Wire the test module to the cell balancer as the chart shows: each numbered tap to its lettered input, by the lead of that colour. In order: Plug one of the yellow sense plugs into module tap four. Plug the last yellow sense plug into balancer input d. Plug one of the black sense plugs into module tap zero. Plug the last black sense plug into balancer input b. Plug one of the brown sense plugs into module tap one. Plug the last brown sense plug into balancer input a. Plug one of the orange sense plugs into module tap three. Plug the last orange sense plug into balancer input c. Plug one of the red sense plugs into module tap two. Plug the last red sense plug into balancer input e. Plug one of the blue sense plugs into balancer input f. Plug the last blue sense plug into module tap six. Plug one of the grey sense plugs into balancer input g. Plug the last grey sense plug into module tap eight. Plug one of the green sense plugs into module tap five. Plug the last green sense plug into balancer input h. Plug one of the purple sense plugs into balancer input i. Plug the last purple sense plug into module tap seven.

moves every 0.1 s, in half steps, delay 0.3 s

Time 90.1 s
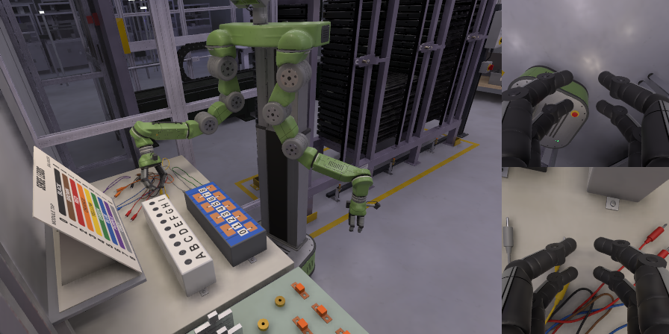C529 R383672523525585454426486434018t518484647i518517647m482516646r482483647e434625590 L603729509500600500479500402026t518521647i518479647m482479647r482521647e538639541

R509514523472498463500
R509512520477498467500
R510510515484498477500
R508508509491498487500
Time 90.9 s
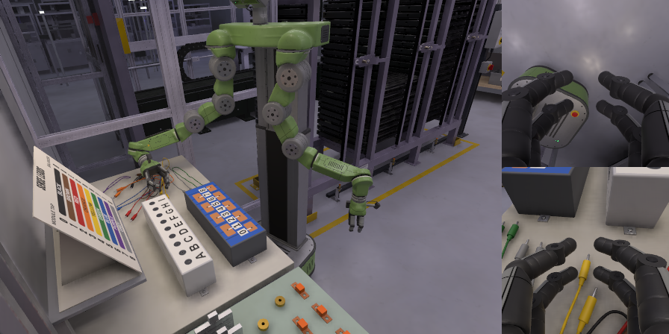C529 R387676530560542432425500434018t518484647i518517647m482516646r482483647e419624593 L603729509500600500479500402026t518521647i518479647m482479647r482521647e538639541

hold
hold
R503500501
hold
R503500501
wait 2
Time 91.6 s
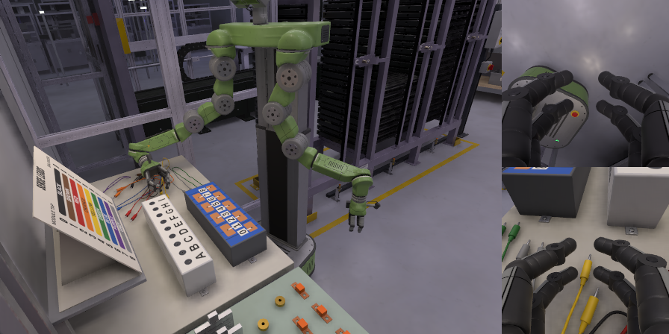C529 R387676530560542432425500434018t518484647i518517647m482516646r482483647e419624593 L603729509500600500479500402026t518521647i518479647m482479647r482521647e538639541

R503508501
R503520501
R503530501
R502532499
R503526501
R501516502
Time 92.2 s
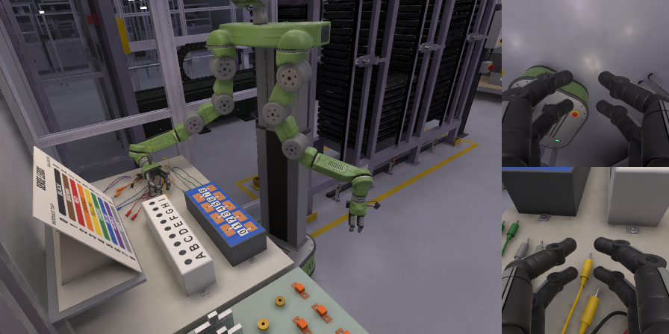C529 R388679530560542432425500434018t518484647i518517647m482516646r482483647e418625593 L603729509500600500479500402026t518521647i518479647m482479647r482521647e538639541

hold
R501502502
hold
Rt500504500i500497500m500498500r500504500
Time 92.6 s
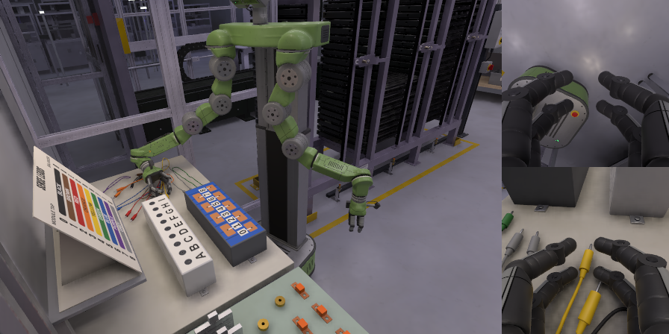C529 R388684529560542432425500434018t518484647i518517647m482516646r482483647e417626592 L603729509500600500479500402026t518521647i518479647m482479647r482521647e538639541

Rt500506500i500495500m500495500r500506500
Rt500506500i500495500
Rt500506500i500494500m500495500r500507499
Rt500506500i500494500m500495500r500508499
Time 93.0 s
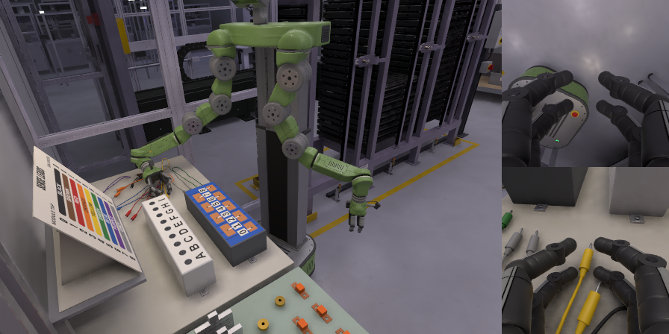C529 R388684529560542432425500434016t518484647i518517647m482516646r482483647e417626592 L603729509500600500479500402026t518521647i518479647m482479647r482521647e538639541

Rt500506500i500494500m500495500
Ri500494500m500495500r500507499
Rm500497500r500508499
Rt500504498i500494497m500495498r500507497
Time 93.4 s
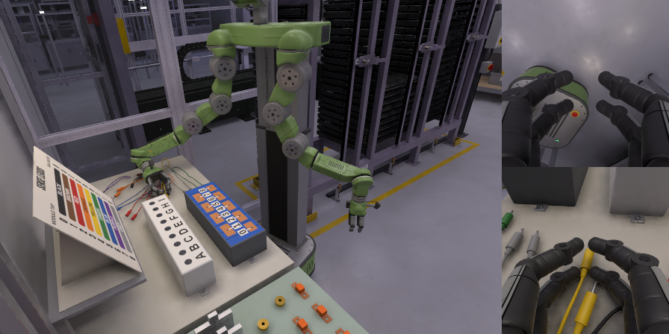C529 R388684530560542432425500434002t518493647i518510647m482511647r482487647e417626592 L603729509500600500479500402026t518521647i518479647m482479647r482521647e538639541

Rt500505497m500495497r500508496
hold
Rr500507497
R500500500m500495498
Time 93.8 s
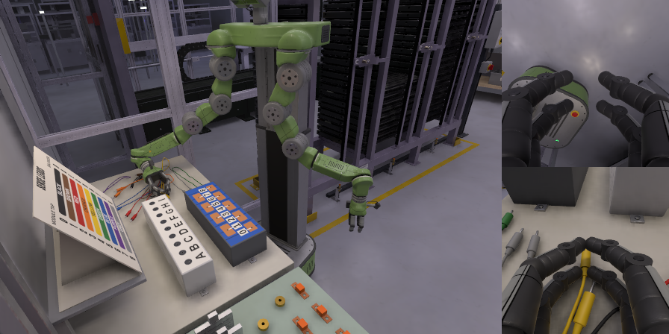C529 R388684530560542432425500434000t518495648i518507648m482509647r482489648e417626592 L603729509500600500479500402026t518521647i518479647m482479647r482521647e538639541

hold
hold
Rt500503498
hold
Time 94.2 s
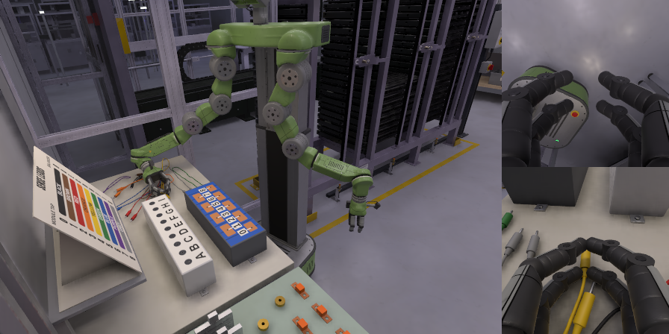C529 R388684529560542432425500434000t518495647i518508647m482508646r482489647e417626592 L603729509500600500479500402026t518521647i518479647m482479647r482521647e538639541

hold
Ri500496498
hold
hold
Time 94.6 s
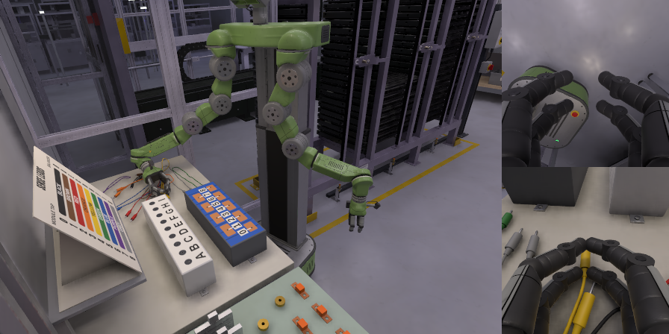C529 R388684529560542432425500434000t518495646i518508647m482508646r482489647e417626592 L603729509500600500479500402026t518521647i518479647m482479647r482521647e538639541

Rt500501499i500498499m500497499r500505498
Rt500495500i500503500m500501500r500501499
R503502501t500491500i500507500m500505500r500498499
Rt500491500i500507500m500505500r500497500
Rm500505500r500497500
Rt500501500i500499500m500501500r500500501
Rt500504500i500496500m500497500r500503500
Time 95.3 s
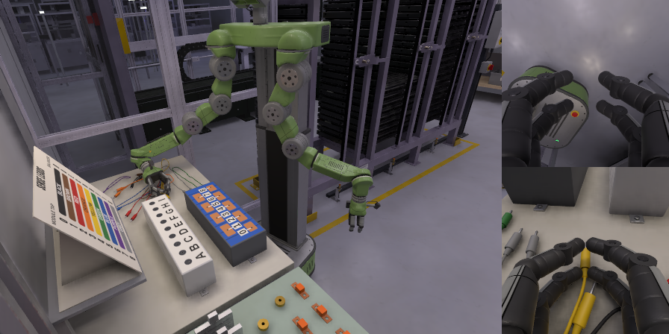C529 R388684529560542432425500434004t518490646i518510646m482510646r482489647e417626592 L603729509500600500479500402026t518521647i518479647m482479647r482521647e538639541

Rm500497501r500504501
Rt500504500i500495500m500496500r500504500
Rt500504500i500495500m500501500r500501500
Rt500504500i500495500m500501500r500500499
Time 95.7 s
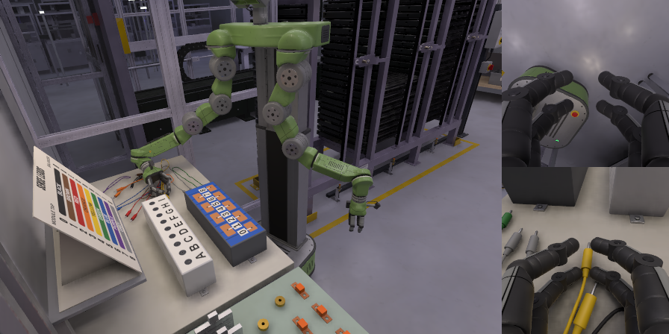C529 R388684529560542432425500434008t518488646i518512647m482511646r482489646e417626592 L603729509500600500479500402026t518521647i518479647m482479647r482521647e538639541

Rt500504500i500495500
Rt500501500i500498499m500497499r500504499
Rt500503498i500493496m500492497r500509497
Rt500502498i500496497m500495498r500507498
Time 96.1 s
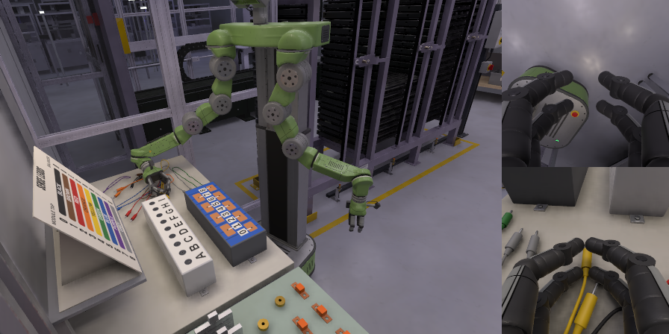C529 R388684529560542432425500434000t518492646i518507647m482511647r482489647e417626592 L603729509500600500479500402026t518521647i518479647m482479647r482521647e538639541

hold
Rt500502499
hold
hold
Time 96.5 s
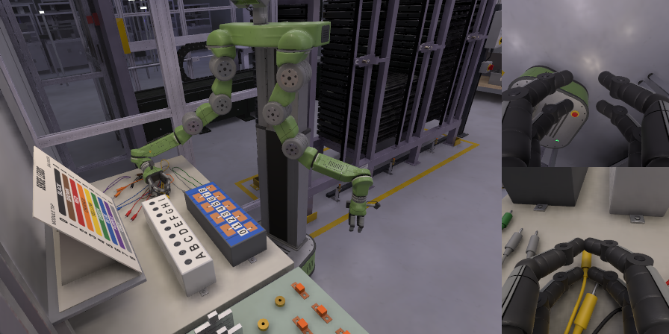C529 R388684529560542432425500434000t518493646i518506646m482510646r482490646e417626592 L603729509500600500479500402026t518521647i518479647m482479647r482521647e538639541

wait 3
R500500500
hold
hold
R501500502
Ri500497499
Rt500499500i500500499m500498499r500503499
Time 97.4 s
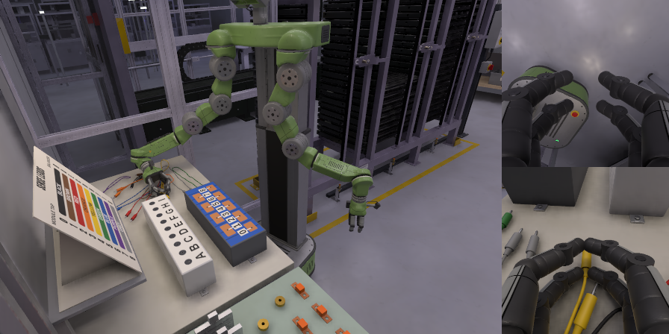C529 R388684529560542432425500434000t518493646i518506646m482510646r482490646e417626592 L603729509500600500479500402026t518521647i518479647m482479647r482521647e538639541

Rt500496501i500505501m500502500r500498500
Rt500494501i500508501m500504501r500496500
Rr500495500
Rt500497500m500504500
Rm500504501r500496501
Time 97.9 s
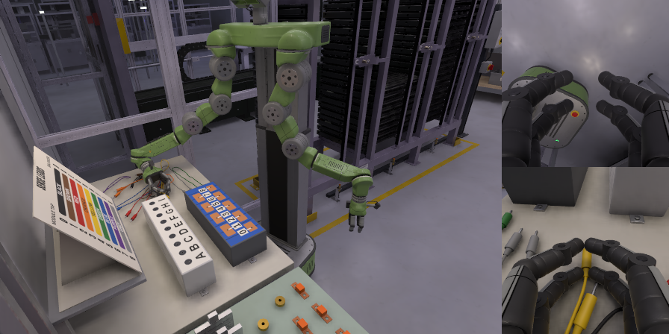C529 R388684529560542432425500434002t518490646i518508646m482511646r482490646e417626592 L603729509500600500479500402026t518521647i518479647m482479647r482521647e538639541

Rm500504501
hold
R499500503
Rt500503500i500496500m500498500r500502500
R501502504t500505500i500495500m500496500r500505500
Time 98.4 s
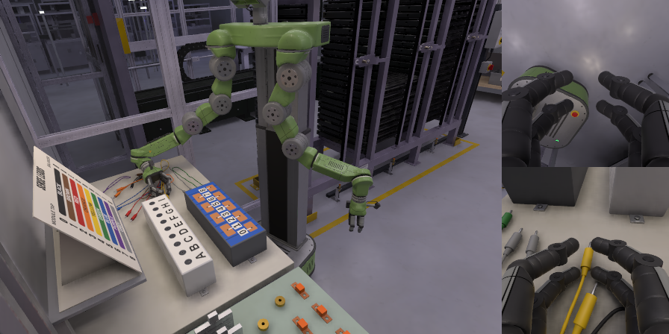C529 R388684529560542432425500434012t518486647i518514647m482514646r482486646e417626592 L603729509500600500479500402026t518521647i518479647m482479647r482521647e538639541

Rt500505500i500495500m500495500
Rt500505500i500494500m500495500r500506500
Rt500505500i500494500m500495500r500506500
R500502500t500504500m500494500r500507499
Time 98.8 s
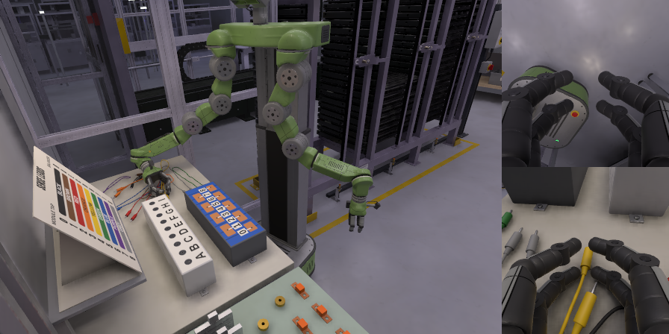C529 R388684530560542432425500434003t518491647i518510647m482512647r482487647e417626592 L603729509500600500479500402026t518521647i518479647m482479647r482521647e538639541

Rm500497500r500508499
Rt500503498i500493497m500494497r500508496
Rt500507497i500489495m500490495r500512495
Rt500510495i500484492m500485493r500517492
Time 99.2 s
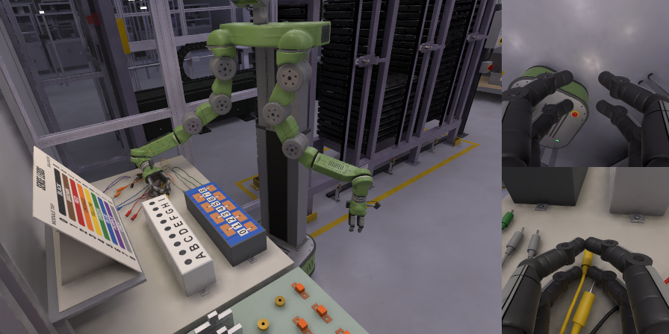C529 R387684530560542432425500434000t518494647i518507648m482508648r482489648e417626592 L603729509500600500479500402026t518521647i518479647m482479647r482521647e538639541

Rt500511495i500484492m500485493r500518492
hold
hold
hold
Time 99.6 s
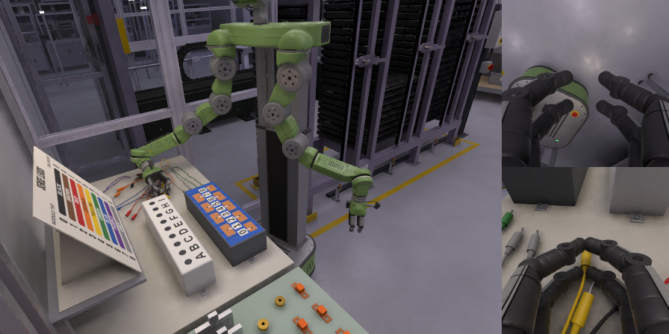C529 R387684530560542432425500434000t518495647i518506647m482507647r482490647e417626592 L603729509500600500479500402026t518521647i518479647m482479647r482521647e538639541

hold
R501488502
R502470499
R505442494
R515422487
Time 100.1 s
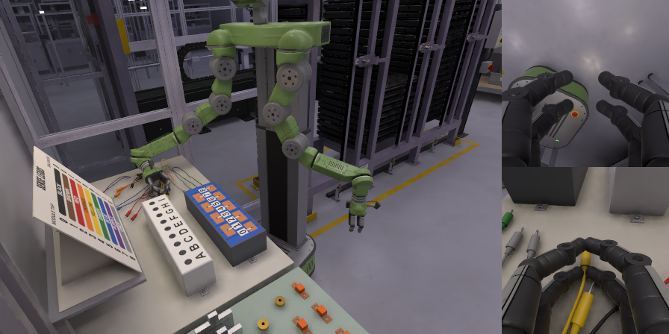C529 R388684530560542432425500434000t518495647i518506647m482507647r482490647e417626592 L603729509500600500479500402026t518521647i518479647m482479647r482521647e538639541

R537414472500498500500
R559418455501494502500
R573430444506488505500
R578440441511482509500
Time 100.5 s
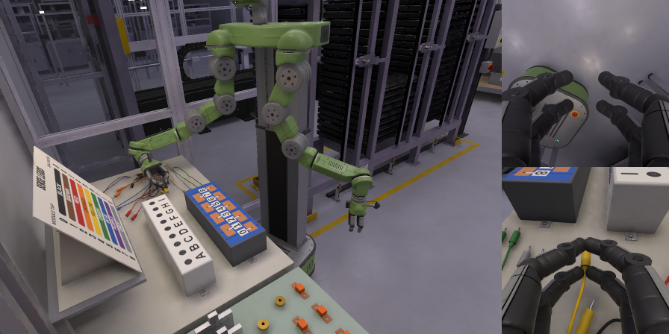C529 R389671528559543432425500434000t518495647i518506647m482507647r482491647e421623593 L603729509501600500479500402026t518521647i518479647m482479647r482521647e538639541

R577448442514478513500
R576454445514474517500
R574462449515472519500
R572466450514472520500
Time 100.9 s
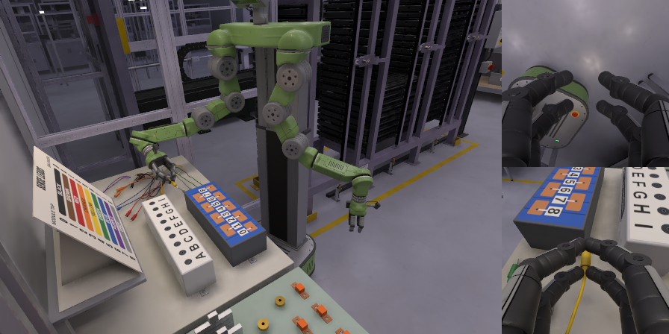C529 R404658517563551441431500428000t518495647i518506647m482507647r482491647e432620591 L603729509500600500479500402026t518521647i518479647m482479647r482521647e538639541

R571468451513472523500e513480459
R570470454514470524500e514480457
R570474457513470525500
R570478457511468526500
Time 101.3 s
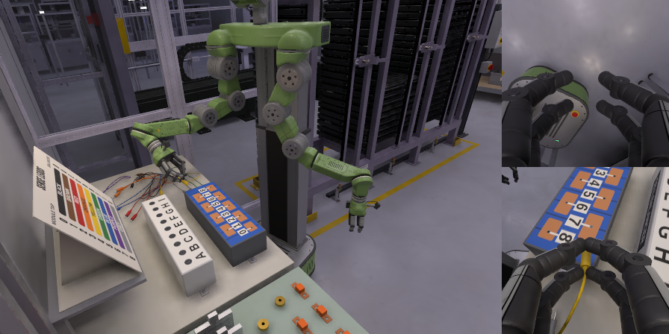C529 R419651506564565459446500416000t518495647i518506647m482507647r482491647e436614584 L603729508500600500479500402026t518521647i518479647m482479647r482521647e538639541

R569482460509468528500
R568484461509468530500
R567488463507468532500
R568490465504466531500
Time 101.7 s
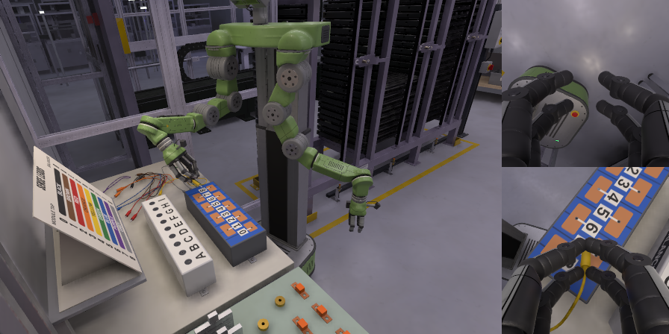C529 R435646496555581482469500405000t518495647i518506647m482507647r482491647e440608572 L603729508500600500479500402026t518521647i518479647m482479647r482521647e538639541

R566494469503466532500
R564498470501466533500e542482459
R563500471498464536500e545484464
R561502472496462537500e551490472
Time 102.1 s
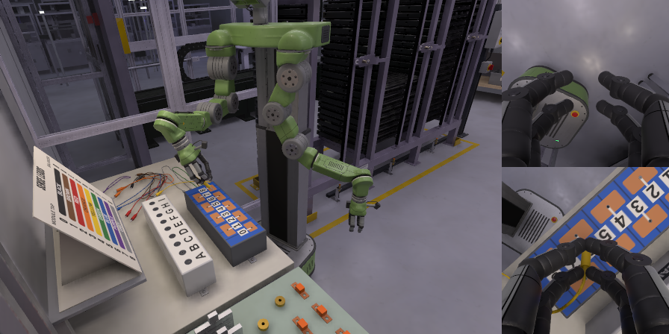C529 R447645489540591496490500400000t518495647i518506647m482507647r482491647e445605564 L603729508500600500479500402026t518521647i518479647m482479647r482521647e538639541

R559502476493462536500
R556502479490462538500
R552504484487460538500e553518500
R545506488485458537500e550530509 Le500498500
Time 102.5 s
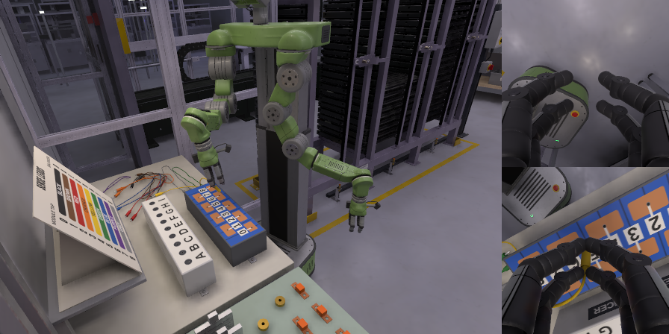C529 R461646482512599503520500402000t518495647i518506647m482507647r482491647e457602555 L603729508500600500479500402026t518521647i518479647m482479647r482521647e538639541

R535506498482456537500
R524506503478458535500
R513506508477462530500
R504506509479466526500
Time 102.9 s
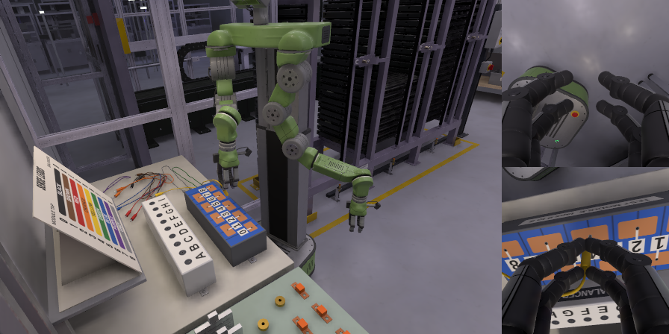C529 R469647479488599495545500411000t518495647i518506647m482507647r482491647e465605555 L603729508501600500479500402026t518521647i518479647m482479647r482521647e538639541

R498502508485474520500
R497502507489484512500
hold
hold
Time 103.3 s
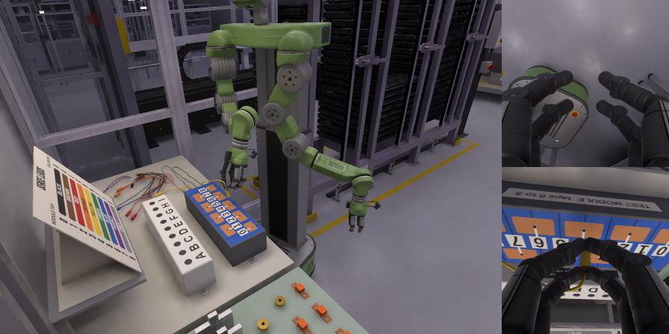C529 R471648479472593475567500426000t518495647i518506647m482507647r482491647e470617563 L603729509500600500479500402026t518521647i518479647m482479647r482521647e538639541

hold
hold
hold
hold
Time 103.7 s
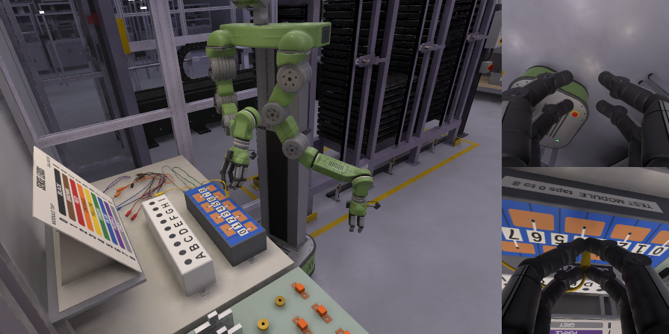C529 R470648479470591471570500429000t518495647i518506647m482507647r482491647e471620567 L603729508500600500479500402026t518521647i518479647m482479647r482521647e538639541

hold
R498500504
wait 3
R499508503
R501518504498498501500
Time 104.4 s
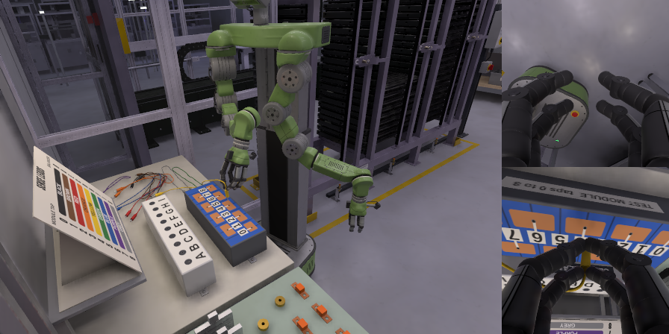C529 R470648480470591471570500429000t518495647i518506647m482507647r482491647e470621567 L603729508500600500479500402026t518521647i518479647m482479647r482521647e538639541

R502526506
R501528504
R501522504
R499514503
R499512503
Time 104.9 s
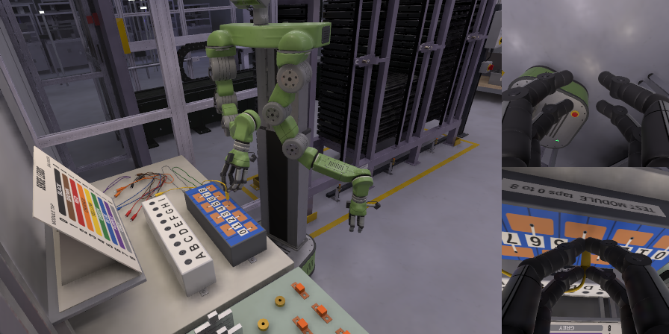C529 R470652480470591470571500429000t518495647i518506647m482507647r482491647e470623569 L603729508500600500479500402026t518521647i518479647m482479647r482521647e538639541

R499512503
R499514503
R499516503
R499516503r500516493
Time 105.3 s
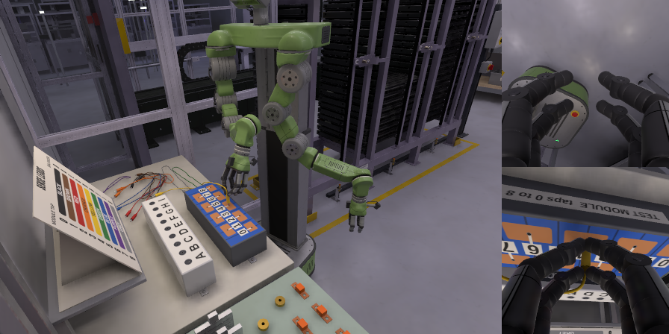C529 R471655480470590470571500429000t518495647i518506647m482507647r482491647e470624569 L603729508500600500479500402026t518521647i518479647m482479647r482521647e538639541

hold
R497514502
hold
hold
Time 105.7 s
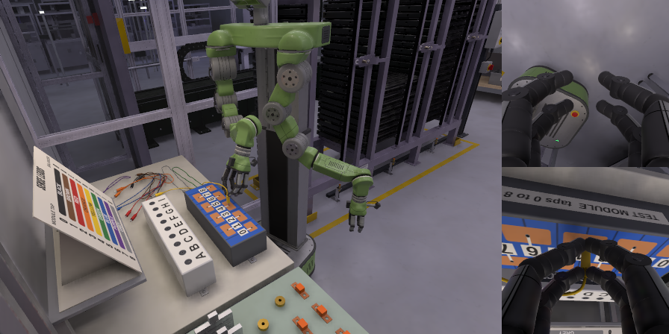C529 R471656480470590469571499429000t518495647i518506647m482508647r482491647e470624570 L603729509500600500479500402026t518521647i518479647m482479647r482521647e538639541

R497504502
R497496502
R496492501
hold
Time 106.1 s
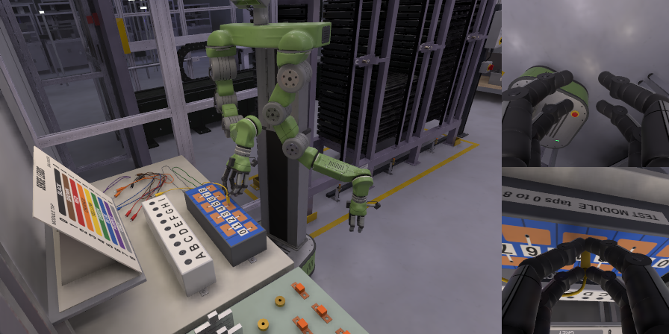C529 R471656480469590469571499429000t518495647i518506647m482508647r482491647e470624570 L603729509500600500479500402026t518521647i518479647m482479647r482521647e538639541

R497496499
R497500499
R498504501
R499508503
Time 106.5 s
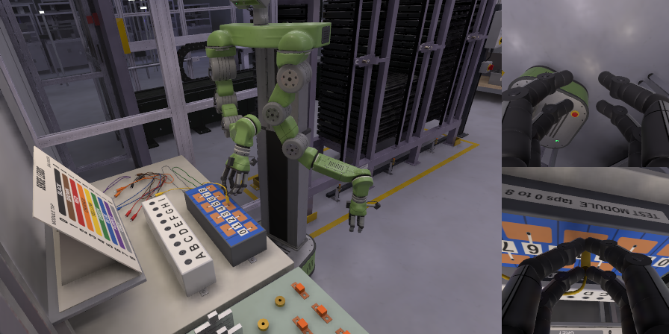C529 R470655480470590470571500429000t518495647i518506647m482508647r482491647e470624569 L603729508500600500479500402026t518521647i518479647m482479647r482521647e538639541

R499512503
R499514503
R499514503
hold
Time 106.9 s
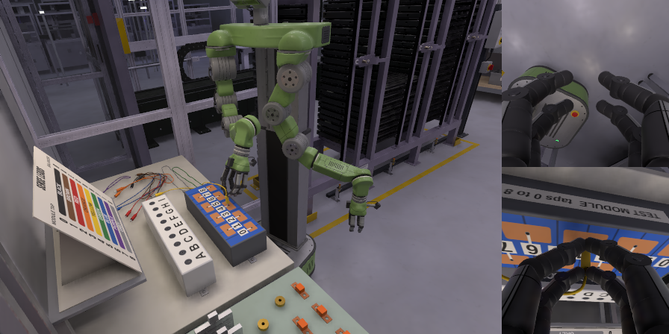C529 R470656480470590470571500429000t518495647i518506647m482508647r482491647e470624569 L603729508500600500479500402026t518521647i518479647m482479647r482521647e538639541

R497514502
hold
R497512502
R497504502
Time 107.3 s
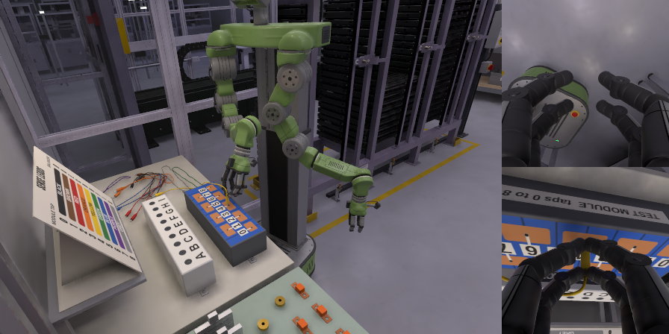C529 R470656480470590469571499429000t518495647i518506647m482508647r482491647e470624569 L603729509500600500479500402026t518521647i518479647m482479647r482521647e538639541

R497494502
R496492501
R497492499
R497496499
